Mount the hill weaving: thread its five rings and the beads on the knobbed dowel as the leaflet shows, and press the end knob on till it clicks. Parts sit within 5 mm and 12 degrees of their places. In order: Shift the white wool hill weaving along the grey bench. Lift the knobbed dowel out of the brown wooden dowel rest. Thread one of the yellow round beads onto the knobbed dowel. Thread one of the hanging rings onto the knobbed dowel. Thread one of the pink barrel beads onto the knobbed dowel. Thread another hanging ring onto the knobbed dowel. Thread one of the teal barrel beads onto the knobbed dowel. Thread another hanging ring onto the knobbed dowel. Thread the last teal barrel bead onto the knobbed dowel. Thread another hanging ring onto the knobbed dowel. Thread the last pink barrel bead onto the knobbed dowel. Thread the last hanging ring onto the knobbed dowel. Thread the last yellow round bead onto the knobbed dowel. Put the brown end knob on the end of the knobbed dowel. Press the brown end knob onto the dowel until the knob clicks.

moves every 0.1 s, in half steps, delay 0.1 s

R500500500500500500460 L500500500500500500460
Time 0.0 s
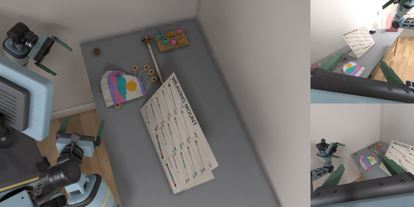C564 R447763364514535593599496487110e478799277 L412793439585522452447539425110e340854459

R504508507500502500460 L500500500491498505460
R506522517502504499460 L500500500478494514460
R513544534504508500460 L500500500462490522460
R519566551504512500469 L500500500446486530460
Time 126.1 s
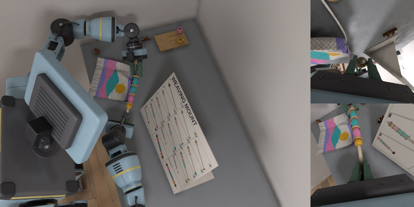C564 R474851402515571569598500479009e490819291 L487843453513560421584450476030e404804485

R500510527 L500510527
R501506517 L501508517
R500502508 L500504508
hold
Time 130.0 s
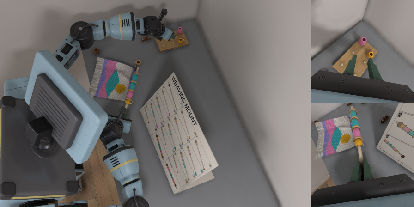C564 R472852407517571568597500476009e489821297 L532843518551575542572488432033e429798476

L534498542535498489500
L533498538532498489500
L524498527524498492500e525506485
L513500515515498495500e515500489
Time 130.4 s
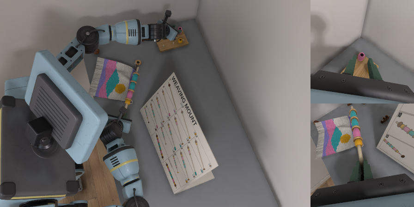C564 R472852407517571568597500476009e489821297 L538842526556559558573499432033e434800472

L507498507
hold
L499500501500500500500
hold
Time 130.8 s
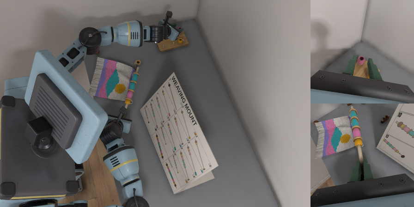C564 R472852407517571568597500476009e489821297 L539842527556557560573500432033e435800472

L500502500
L503508503
L506514505
L509524508
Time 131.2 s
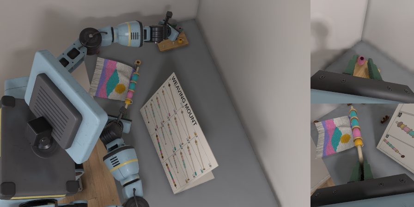C564 R472852407517571568597500476009e489821297 L540843527556557560573500432033e437801471

L510532512
L510532512
L507526510
L506516505
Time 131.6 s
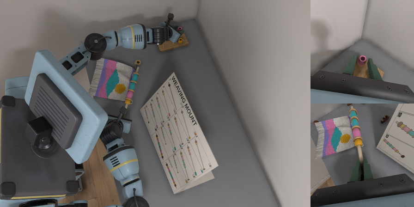C564 R472852407517571568597500476009e489821297 L542850530556557560573500432033e441806467

L504510504
hold
hold
hold
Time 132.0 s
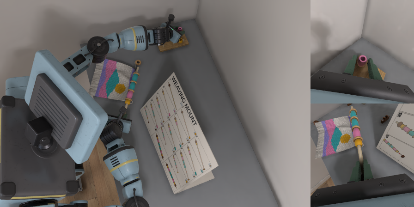C564 R472852407517571568597500476009e489821297 L543851530556557560573500432033e443807465

L499500501
hold
L500500500500500500467
hold
hold
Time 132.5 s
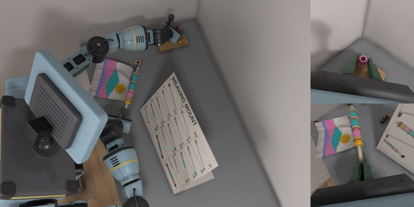C564 R472852407517571568597500476009e489821297 L543851530556557560573500432024e443807465

hold
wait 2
L500492500
L499480499
L496468496497500500500
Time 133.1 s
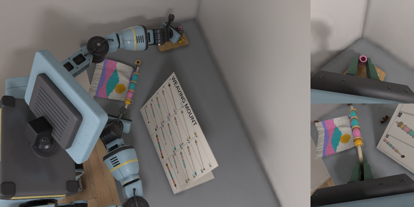C564 R472852407517571568597500476009e489821297 L543851530556557560573500432023e443807465

L491462492493500502500
L481472480483498506500
L469488469475496510500
L460500458469496510500
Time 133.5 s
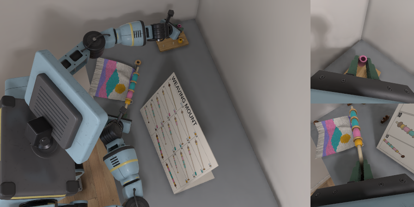C564 R472852407517571569597500476009e489821297 L539844527554564555574496433023e437800471

L456508454465498511500
L456508451462498511500
L454510450461496513500
L456508451462496514500
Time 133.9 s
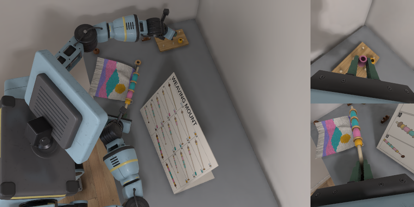C564 R472852407517571569597500476009e489821297 L530845517547580538576485437023e429798476

L456508451464496513500
L454506450462496511500
L455506448462496511500
L455506448464496513500
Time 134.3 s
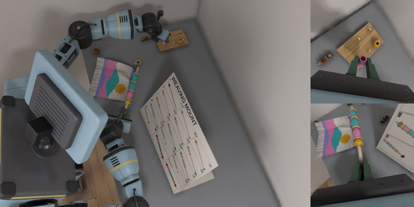C564 R472852407517571569597500476009e489821297 L520846506538591515579476444023e423797479

L455506448464496513500e478494509
L454506450461496513500
L454504450461498513500
L454504450464498513500
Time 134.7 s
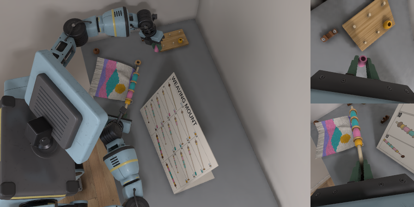C564 R472852407517571569597500476009e489821297 L509847494529595490583470454023e418797481

L454502450464496513500
L455502448462496511500
L457502449462496511500
L458502454465496511500
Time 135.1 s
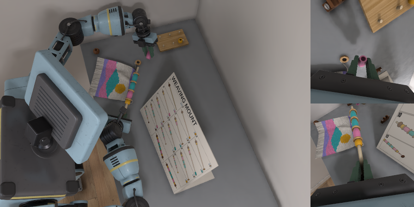C564 R472852407517571569597500476009e489821297 L499847483521591464587466465023e413800483

L463500458469496510500
L473498470476498508500
L484500482486500506500
L493502493
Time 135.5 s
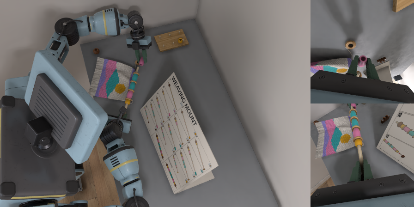C564 R472852407517571568597500476009e489821297 L492847475516583447590466473023e409801484

L497500497
hold
hold
L499494499
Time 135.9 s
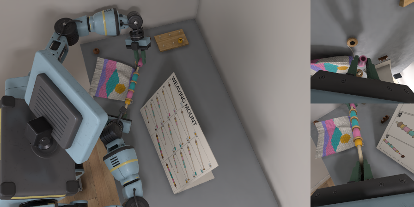C564 R472852407517571568597500476009e489821297 L492847475515583446590466473023e409801484

L497488494499498499500
L495482490
L494480486
L494486483499500501500
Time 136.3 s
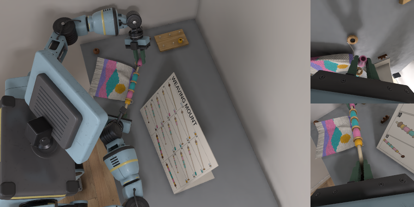C564 R472852407517571568597500476009e489821297 L491844473516582446590466475023e407800485

L494496480
L495500473
L493502466
L490504455
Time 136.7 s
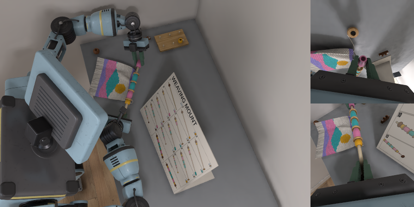C564 R472852407517571568597500476009e489821297 L489843469516582445591466475023e405800485

L488506448
L490504458
L493502472
L498502487
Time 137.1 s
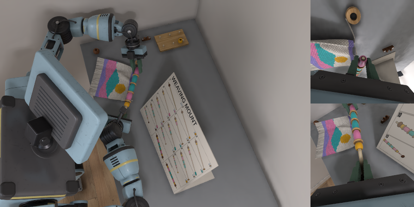C564 R472852407517571568597500476009e489821297 L487844458516582446591466475023e401801486

L498500496
hold
hold
hold
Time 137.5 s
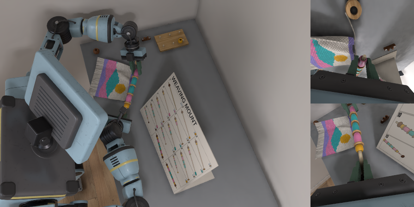C564 R472852407517571568597500476009e489821297 L487844457515582445591466475023e401801486

hold
hold
hold
hold
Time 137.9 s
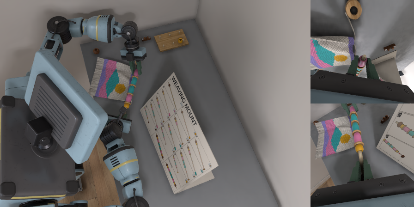C564 R472852407517571569597500476009e489821297 L487844457515582445591466475023e401801486

hold
hold
L500500500500500500517
hold
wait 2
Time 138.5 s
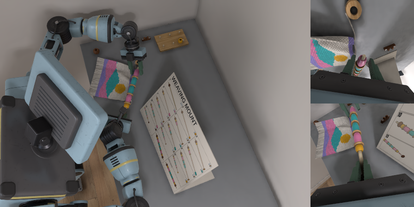C564 R472852407517571568597500476009e489821297 L487844457515582445591466475040e401801486

L500498503
L499490507
L496482513501500499500
L495478523508498500500
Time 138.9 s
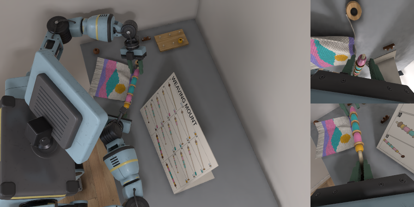C564 R472852407517571568597500476009e489821297 L486842459516582446590466475040e401800486

R499500499 L496480528517498499500
R498500496 L500492527525498499500
R495502493 L501506523533498500500
R492506488 L501514523538496500500
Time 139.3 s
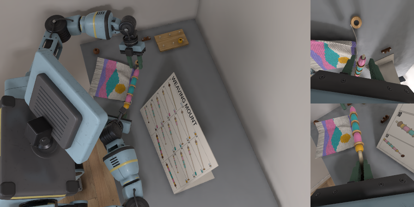C564 R471852406517571568597500476009e489821296 L486841465517591462591471470040e400799486

R489508482 L501514523538496500500e499488501
R488508478 L502512524537496498500
R486510477 L502512524537496498500
R486510477 L501514523538496500500
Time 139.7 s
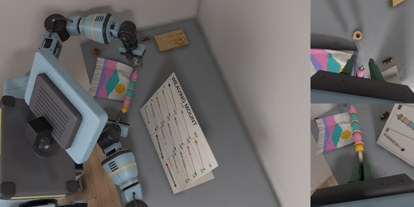C564 R469854402517571569597500476009e489823293 L486844470519598490592479466040e400797486

R488506481 L501510523538496500500
R492504488 L502508524538496500500
R495504493 L502510524538496500500
L501510523538496500500
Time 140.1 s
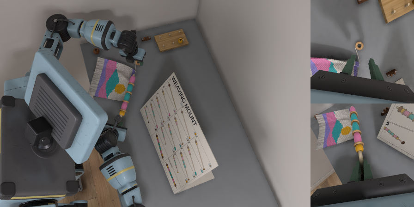C564 R467856399517571569597500476009e489825291 L487846476519596520593489465040e402797486

L501510523538498500500
L501508523537498498500
R500498500 L499506521534496499500
L501504514528496499500
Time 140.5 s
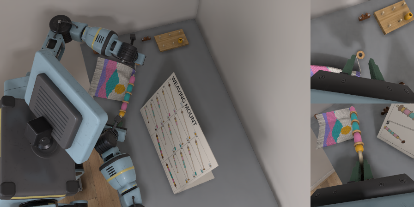C564 R467856398517571568597500476009e489825291 L487848481519587546594497466040e405798485

L500502508517498499500
L500502506508500500500
hold
hold
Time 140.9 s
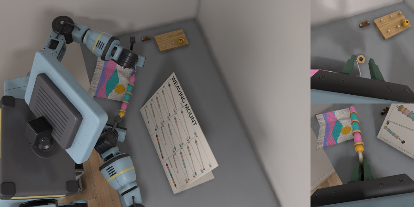C564 R467856398517571568597500476009e489825291 L487848482519582553594500466040e407799485

Le500494500
L499508501
L500516506
L502526510
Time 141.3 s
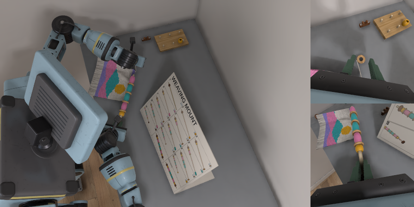C564 R467856398517571568597500476009e489825291 L487850482519582553594500466040e407798485

L503534511
L503532508
L502526507
L500518506
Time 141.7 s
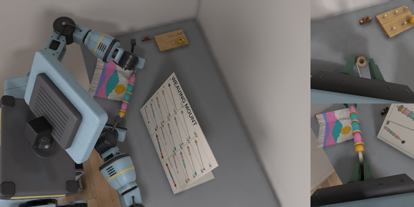C564 R467856398517571568597500476009e489825291 L488857484519582553594500466040e407800485

L500510503
hold
L500502500
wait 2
L500502500499500501460
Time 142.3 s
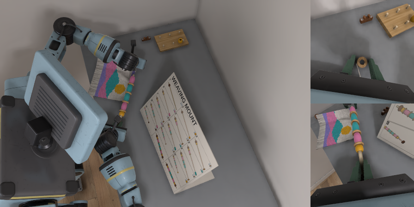C564 R467856398517571569597500476009e489825291 L488858485520582553594500466040e407801485

hold
hold
hold
hold
hold
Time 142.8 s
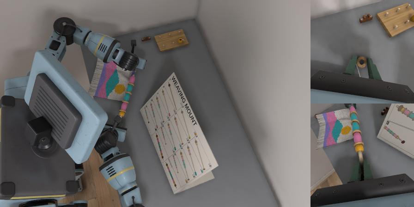C564 R467856398517571569597500476009e489825291 L488858485519583553594500466031e407801485

L500490500
L501480499497500500500
L504476496487502502500
L504478493479502502500
L507486490470502503500
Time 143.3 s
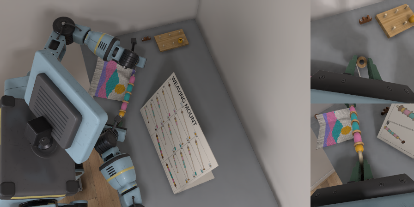C564 R467856398517571568597500476009e489825291 L488855484519585549594499465031e406800485

L507498487465504503500
L507502487462506503500
L507502487461506504500e496492502
R501500501 L506500484462504506500
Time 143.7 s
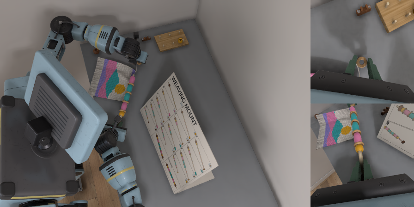C564 R467856398517571568597500476009e489825291 L490853481517596522593492463031e405798485

R503498503 L506498484463504504500
R506496503 L506500484463504504500
R507494504e503488500 L505500486463504504500
R510494507 L505498486462506503500
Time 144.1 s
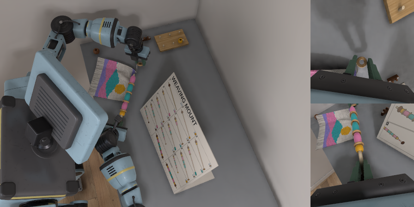C564 R467855399517571568597500476009e489825291 L491853478514599497592486463031e406799485

R510492509 L507496487462506503500
R510492509 L505498486463504504500
R512492508 L506496484463504504500
R510494507 L505496486463504504500
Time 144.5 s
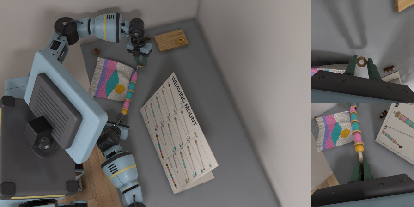C564 R470854401517571568597500476009e490822292 L492852475510593465591477465031e411801484

R512494508 L505494486463504504500
R512492508 L505494486463504504500
R510492507 L504494487463506504500
R510494507 L505494488463506504500
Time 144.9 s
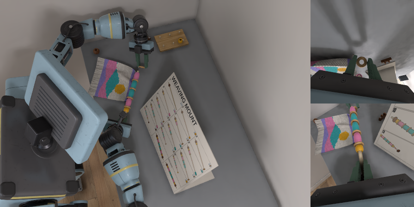C564 R472852403517571568597500476009e490821293 L494851471505579439590471469031e418804481

R510494507 L507494487463504504500
R506494505 L504494490472502504500
R503496503 L501496493482502502500
L501498496492502500500
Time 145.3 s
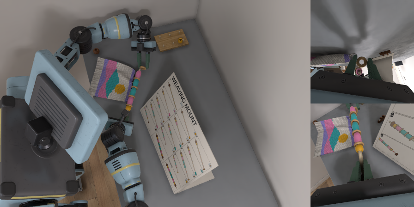C564 R474851404517571568597500476009e490820293 L495849469501563422590466474031e426808477

hold
hold
hold
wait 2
L499494499
